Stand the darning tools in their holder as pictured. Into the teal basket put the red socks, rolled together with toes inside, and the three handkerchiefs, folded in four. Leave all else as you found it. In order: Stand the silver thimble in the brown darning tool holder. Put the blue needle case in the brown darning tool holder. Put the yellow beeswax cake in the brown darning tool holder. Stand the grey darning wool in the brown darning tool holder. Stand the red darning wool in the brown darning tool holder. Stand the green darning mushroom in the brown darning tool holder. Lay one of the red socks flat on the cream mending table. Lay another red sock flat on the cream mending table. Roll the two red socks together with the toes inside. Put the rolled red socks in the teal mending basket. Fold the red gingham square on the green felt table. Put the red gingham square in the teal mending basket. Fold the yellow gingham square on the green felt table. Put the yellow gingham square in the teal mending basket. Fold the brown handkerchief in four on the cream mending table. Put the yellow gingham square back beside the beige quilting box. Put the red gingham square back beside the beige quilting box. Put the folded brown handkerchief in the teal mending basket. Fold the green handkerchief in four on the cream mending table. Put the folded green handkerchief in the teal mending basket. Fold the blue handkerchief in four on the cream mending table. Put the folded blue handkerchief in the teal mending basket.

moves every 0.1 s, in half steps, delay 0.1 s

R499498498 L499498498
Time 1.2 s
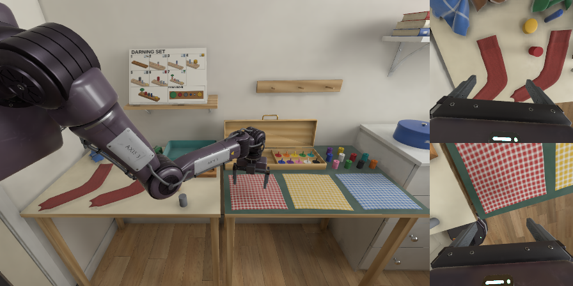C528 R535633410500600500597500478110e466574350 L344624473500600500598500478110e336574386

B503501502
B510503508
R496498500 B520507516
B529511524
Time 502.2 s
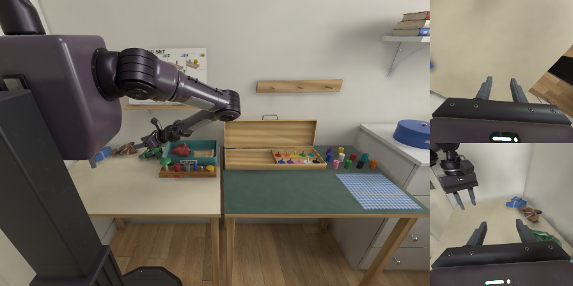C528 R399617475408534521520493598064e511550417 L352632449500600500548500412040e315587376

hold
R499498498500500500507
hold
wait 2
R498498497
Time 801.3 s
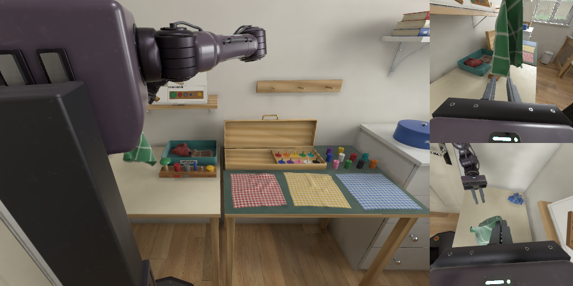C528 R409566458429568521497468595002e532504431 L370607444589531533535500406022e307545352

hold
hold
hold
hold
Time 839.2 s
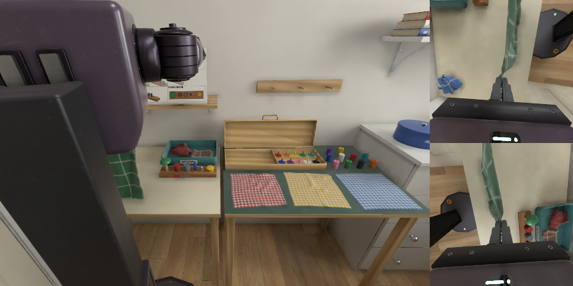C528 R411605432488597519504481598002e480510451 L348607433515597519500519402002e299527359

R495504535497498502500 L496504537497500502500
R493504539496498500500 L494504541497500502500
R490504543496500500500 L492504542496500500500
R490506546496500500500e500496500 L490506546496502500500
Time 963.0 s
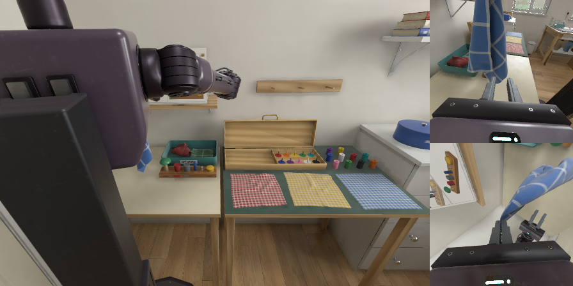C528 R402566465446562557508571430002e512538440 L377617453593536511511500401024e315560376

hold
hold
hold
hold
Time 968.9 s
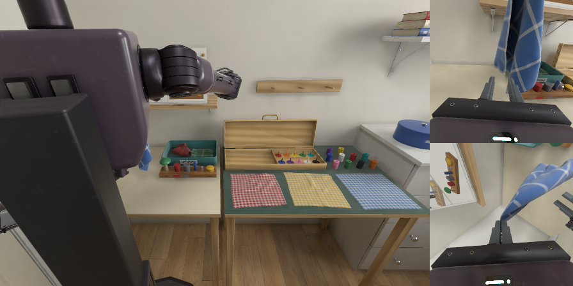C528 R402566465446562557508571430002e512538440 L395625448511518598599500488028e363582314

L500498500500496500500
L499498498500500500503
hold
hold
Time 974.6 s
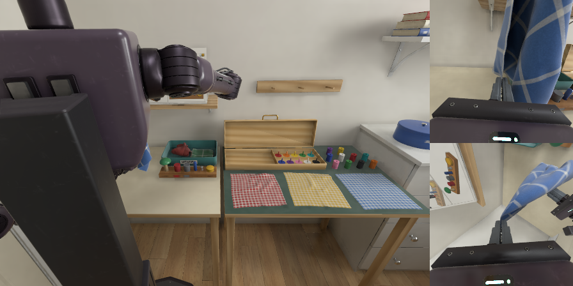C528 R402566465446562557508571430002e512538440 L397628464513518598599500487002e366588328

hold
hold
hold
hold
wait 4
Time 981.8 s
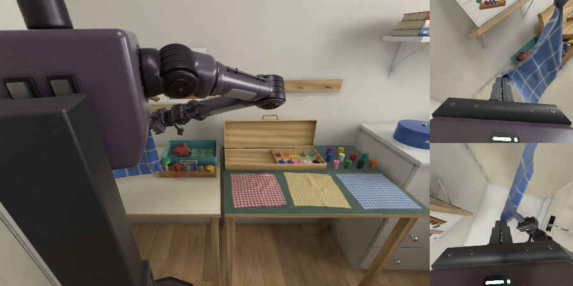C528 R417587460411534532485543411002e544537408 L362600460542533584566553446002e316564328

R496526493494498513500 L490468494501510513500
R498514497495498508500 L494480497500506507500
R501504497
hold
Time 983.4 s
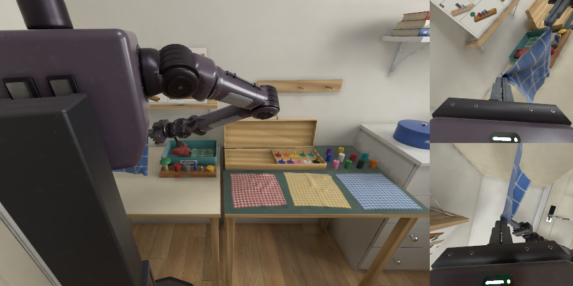C528 R414597459406522526482532407002e541546409 L359589459547540579548563439002e307553331

R487526494492498514500 L499466494501512513500
R485524495494498513500 L501468495501512513500
R483524494494498513500 L503468494502512515500
R481522495494498513500 L503470494501510513500
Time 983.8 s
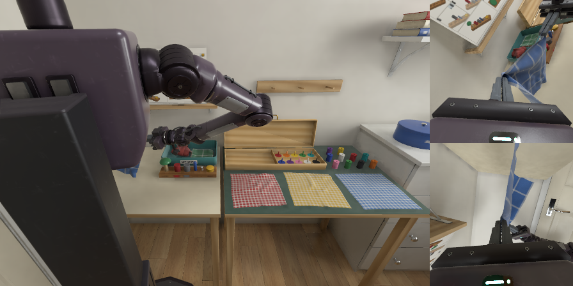C528 R411602458404513523481525405002e536552409 L358582458550544575536568436002e304546333

R481522495492498514500 L506470494501510513500
R481520495492498514500 L508472493501512513500
R478520494493498511500 L508474493501512513500
R478518494494496510500 L509474495501510513500
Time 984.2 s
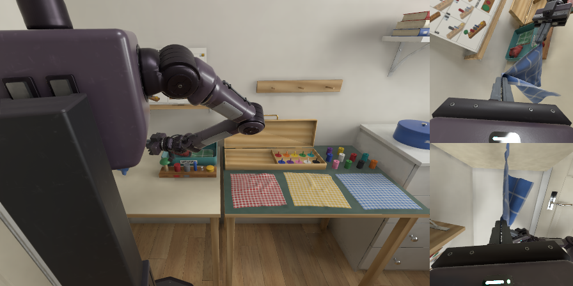C528 R406607457402504521480518404002e531560409 L359576457551549571523571434002e301542336

R478516494493496511500 L510476494500510512500
R479516496493498511500 L512478493500510512500
R477516497494498510500 L510478494500510512500
R479514496494498510500 L510480494500508512500
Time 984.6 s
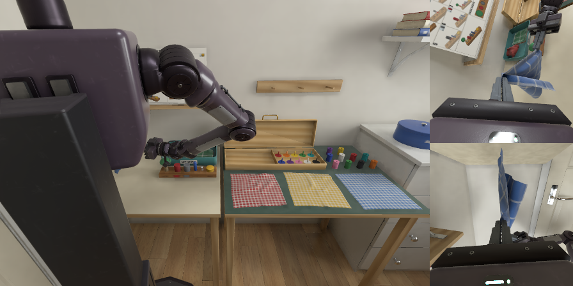C528 R401611457402497518481511402002e524566410 L361571457551554567511573433002e300540339

R479512496494498510500 L512480493500508512500
R479510496494498510500 L512482493502508511500
R478510494494498510500 L513484495502508511500
R481508495495498508500 L513484495501508509500
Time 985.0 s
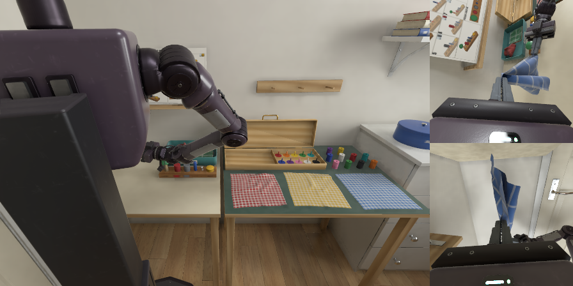C528 R395614456402489517483506402002e518572409 L364568456550558564501574432002e299540343

R482506497495498508500 L513486495501508509500
R482506497495498508500 L511488496501508509500
R482506497495500508500 L511490496500506507500
L508492498500504504500
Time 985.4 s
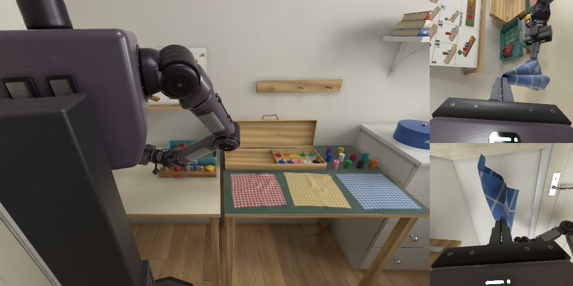C528 R391616456403484516484501401002e511576409 L366566455550561561492574433002e299541348

R499500498
R503500498
L502498496
hold
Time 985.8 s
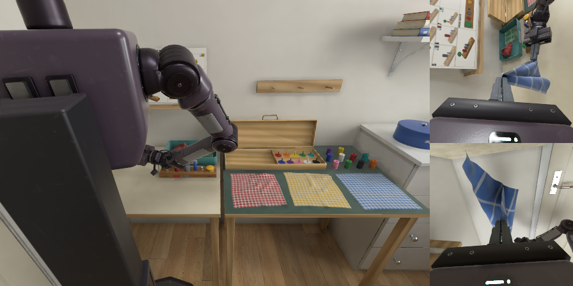C528 R390616455403483516483500401002e510577408 L367565456550562561490574433002e300541349

hold
R502500499500498500514
R502500499500498500508
hold
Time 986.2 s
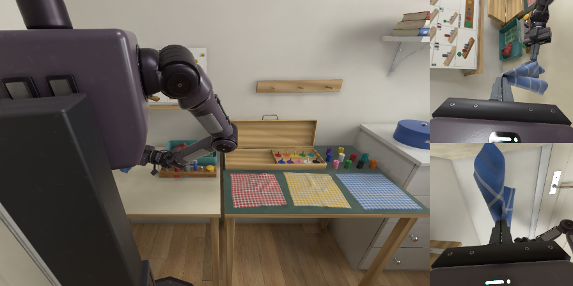C528 R390616456403483516484500401002e509577409 L367565455550562561490574433002e300541349

hold
R505496497501500502504
R510498497
R517502497501502497514
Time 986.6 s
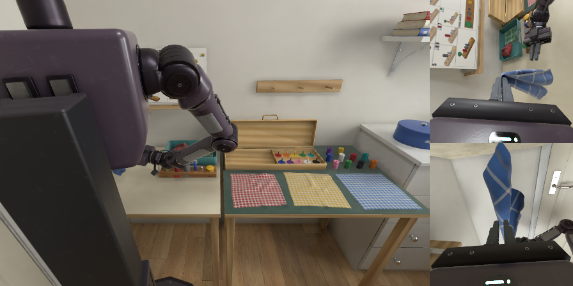C528 R390616455403483515484500401010e509577409 L366565455550562561490574433002e300541349

R527506495497504488500
R538504489495504480500
R545496482496504477500
R542490480482502485500
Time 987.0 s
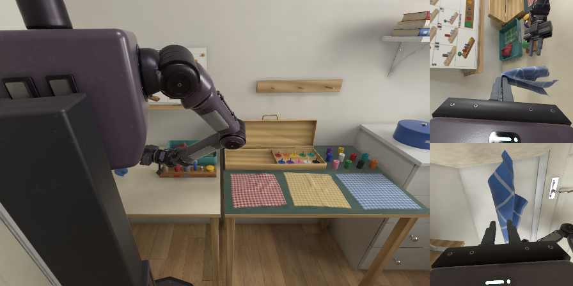C528 R396617454402494518482500402024e516573408 L366565455550562561490574433002e300541349

R524492486443500501500
R507496496411500515500
R499500498401500521500
R499500498398500521500
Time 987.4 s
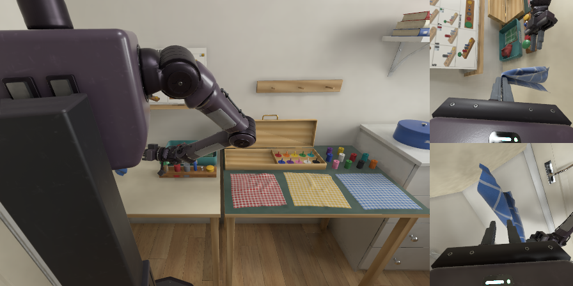C528 R401616452402500520483454413024e524570405 L367565455550562561490574433002e300541349

R502498499398500521500
R502498499400500519500
R501500497400500519500
R502498499398500521500
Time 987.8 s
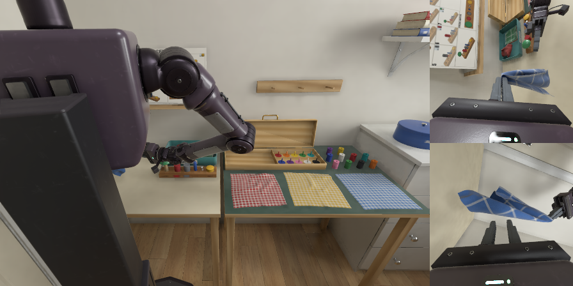C528 R400616452402500519494405470024e523573400 L367565455550562561490574433002e300541349

R502498499398500521500
R502498499400500519500
R502500499400500519500
R501498497398500521500
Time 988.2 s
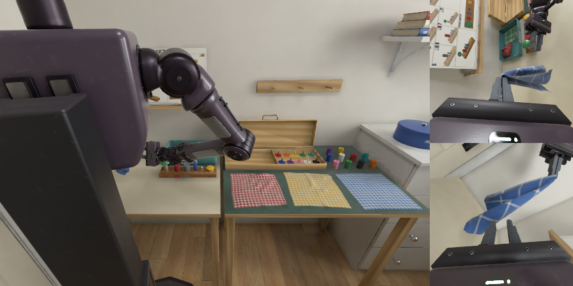C528 R400616452402500519509411545024e521576394 L367565455550562561490574433002e300541349

R502498496398500521500
R502498496400500519500
R502500499400500519500
R502500499415500518500
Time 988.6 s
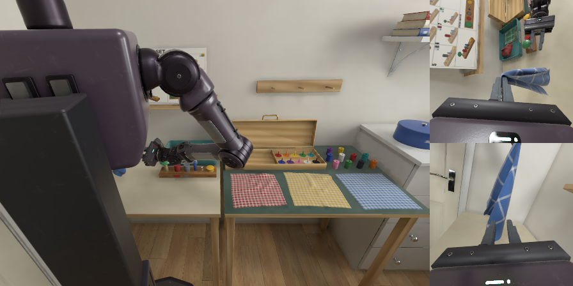C528 R401616452402500519518470594024e518580389 L367565455550562561490574433002e300541349

R502498499454500509500
hold
R502498499
hold
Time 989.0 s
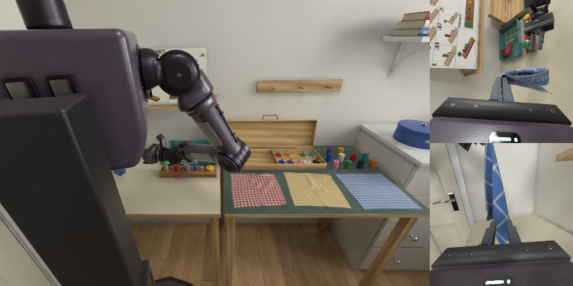C528 R400616452402500519519500598024e515581386 L366565455550562561490574433002e300541349

hold
hold
hold
hold
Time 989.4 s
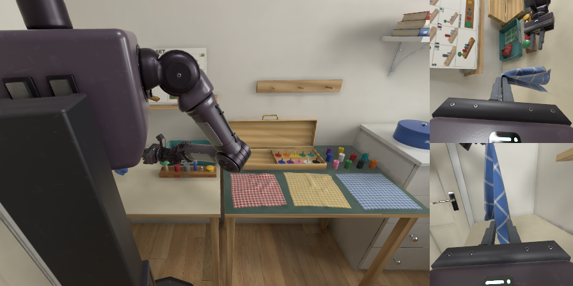C528 R400616452402500519519500598024e515581386 L367565455550562561490574433002e300541349

hold
hold
hold
hold
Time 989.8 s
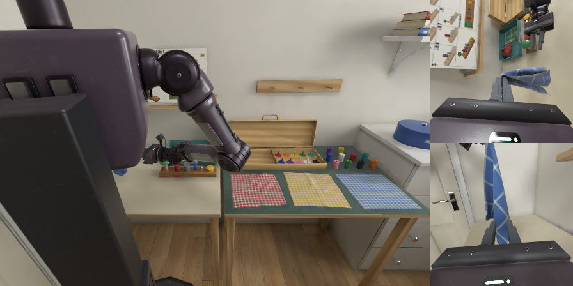C528 R400616452402500519519500598024e515581386 L367565455550562561490574433002e300541349

hold
hold
hold
hold
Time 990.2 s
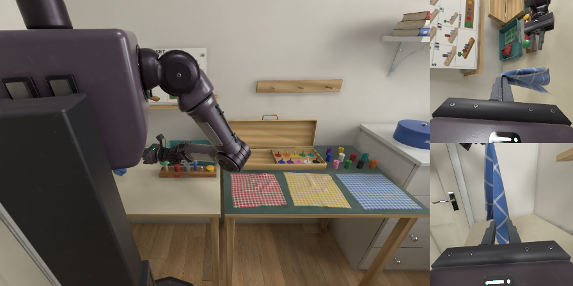C528 R400616452402500519519500598024e515581386 L367565455550562561490574433002e300541349

hold
hold
hold
hold
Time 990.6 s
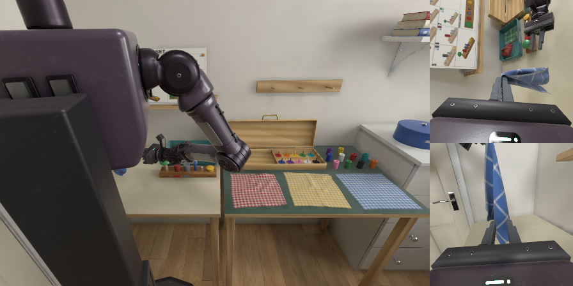C528 R400616452402500519519500598024e515581386 L367565455550562561490574433002e300541349

hold
hold
hold
hold
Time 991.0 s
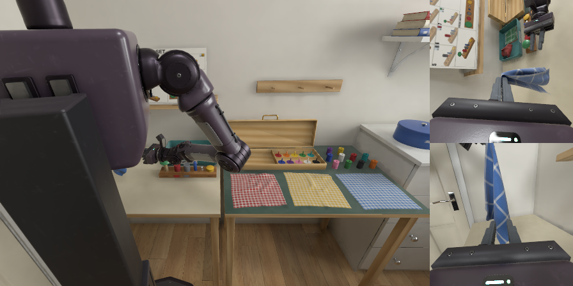C528 R400616452402500519519500598024e515581386 L367565455550562561490574433002e300541349

hold
hold
hold
hold
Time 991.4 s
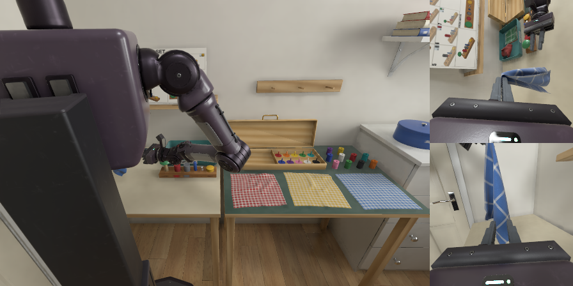C528 R400616452402500519519500598024e515581386 L367565455550562561490574433002e300541349

hold
hold
hold
hold
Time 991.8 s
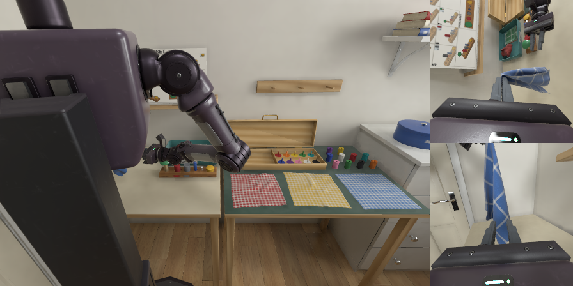C528 R400616452402500519519500598024e515581386 L367565455550562561490574433002e300541349

hold
hold
hold
hold
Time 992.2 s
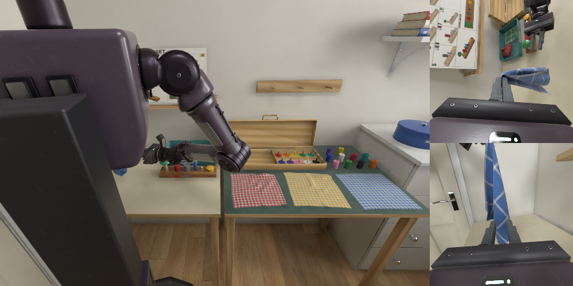C528 R400616452402500519519500598024e515581386 L367565455550562561490574433002e300541349

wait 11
R493498488498500497500
R487498478496502493500
R480498470495502491500
R475500469496500489500
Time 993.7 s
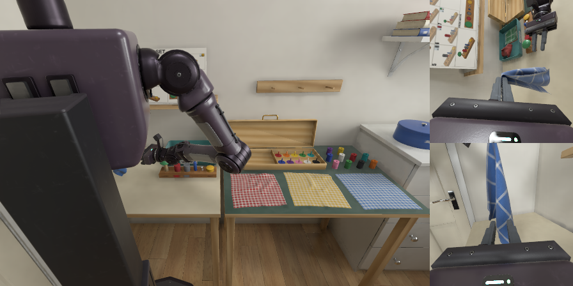C528 R398616449402504520520501598024e515582385 L367565456550562561490574433002e300541349

R467502468495500487500
R464504470492502486503
R461506477493502488500
R463506485495500487500
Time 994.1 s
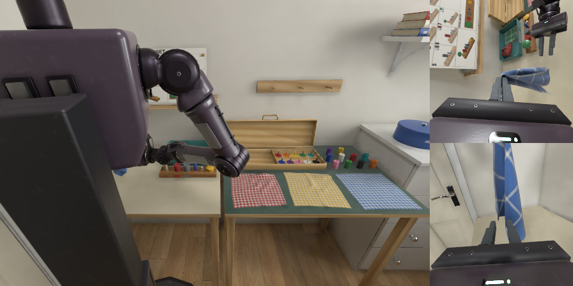C528 R391617443403515520521504598024e514583382 L367565455550562561490574433002e300541349

R468506493496500489500
R473506497497500490497
R486502499
hold
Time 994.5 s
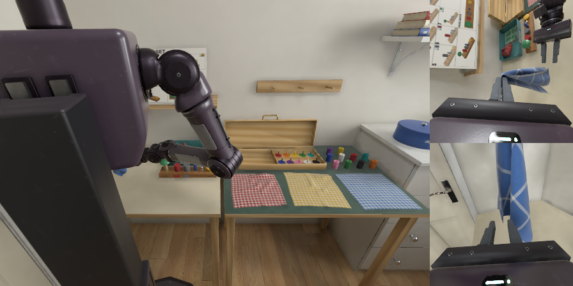C528 R383618442405523520521505598027e509585383 L366565455550562561490574433002e300541349

R503500498
hold
hold
hold
R490502503
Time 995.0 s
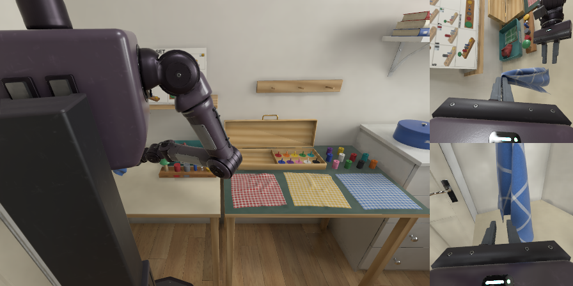C528 R383619442405523520521505598022e508585383 L367565455550562561490574433002e300541349

R481504507
R476504507
R478504506
R480504505
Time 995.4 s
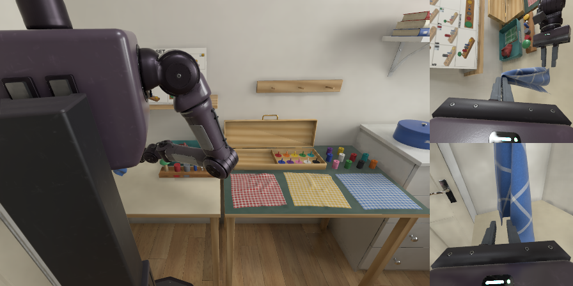C528 R379620443405523520521505598022e505586385 L366565455550562561490574433002e300541349

R484502505
R489502502
R496500500
R500500500
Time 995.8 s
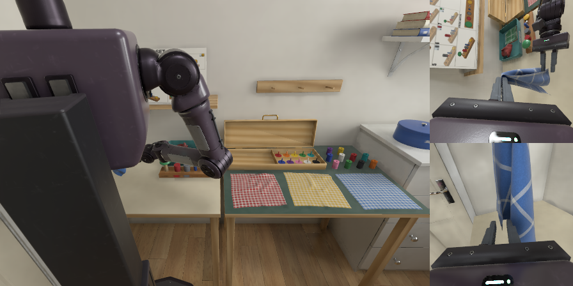C528 R375621444405523520521505598022e501587386 L366565455550562561490574433002e300541349

hold
R502498499
hold
hold
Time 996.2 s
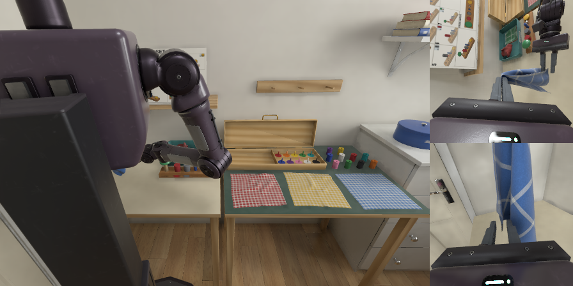C528 R375621444405523520521505598022e501587387 L366565455550562561490574433002e300541349

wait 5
R503498498500500500488
hold
hold
hold
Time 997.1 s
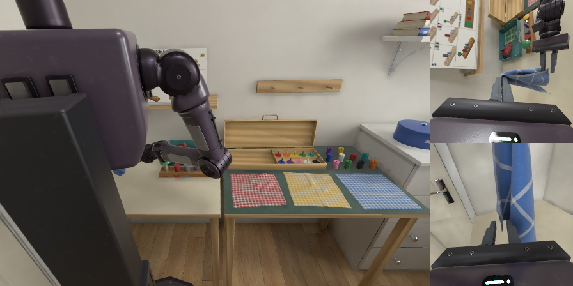C528 R375621444405523520521505598019e501587387 L366565455550562561490574433002e300541349

hold
hold
R502500499500500500490
hold
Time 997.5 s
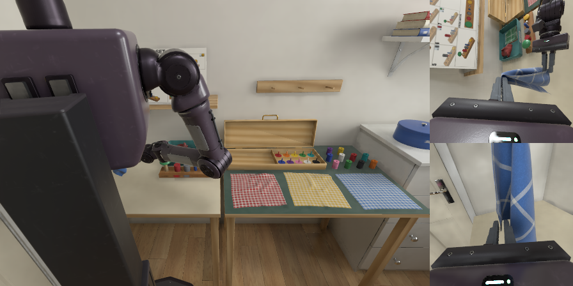C528 R375621444405523520521505598004e501587387 L366565455550562561490574433002e300541349

hold
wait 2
R503494498 L503496498
R503482498e500484504 L503484498e499484503
R502468499e500468504 L502468496e500466500
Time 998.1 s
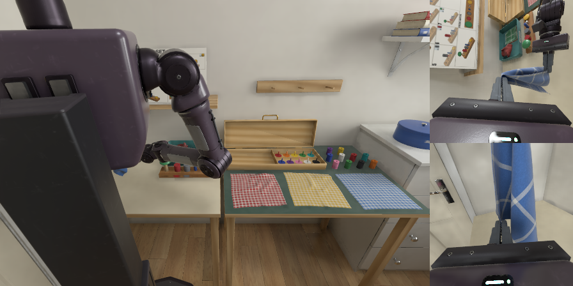C528 R375620444405523520521505598002e501587387 L366565455550562561490574433002e300541349

R502458499e498460504 L502458496e501460502
R502460496e498460501 L502460496e502464503
R503470498e498468501 L503468498e502472503
R502486499e497484502
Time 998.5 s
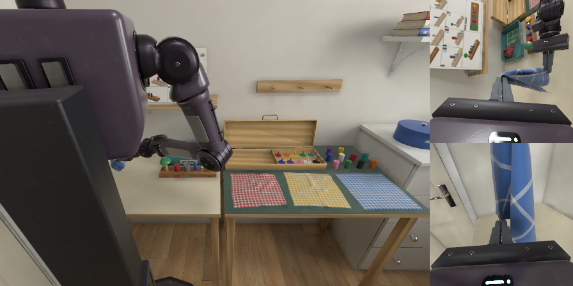C528 R375612444405523520521505598002e501580387 L366557455550562561490574433002e299533349

R502496499e499496503
L502498499
hold
hold
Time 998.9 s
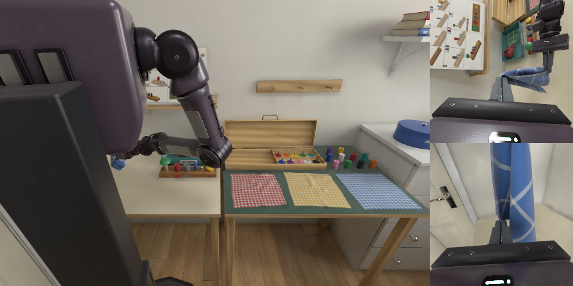C528 R375611445405523520521505598002e501577387 L366555455550562561490574433002e300531349

hold
hold
hold
hold
